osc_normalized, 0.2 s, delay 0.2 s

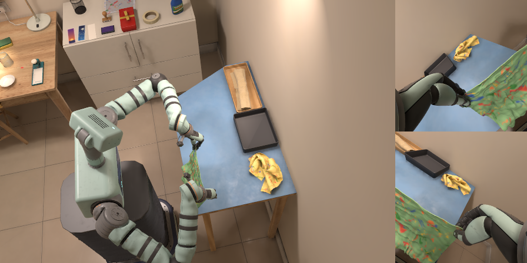R 445 -158 162, -24 24 -94, 96 -6 -26, 2, tips 13 36 102, 18 49 104, 3 53 104. L 446 85 162, -25 -9 -96, -97 -2 25, 0, tips 14 -35 106, 19 -45 106, 3 -39 106. Base. Camera 431 -734 1616, 2 53 -85, 98 -19 -9

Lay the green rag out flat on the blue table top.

[0.098, -0.001, -0.084, -0.013, 0.014, -0.011, 1.00, 0.000, 0.000, 0.000, 0.000, 0.000, 0.000, 0.000, 0.000, 0.000, 0.100, -0.003, -0.082, 0.001, 0.005, -0.001, 1.00, 0.000, 0.000, 0.000, 0.000, 0.000, 0.000, 0.000, 0.000, 0.000, 0.000, 0.000, 0.000]
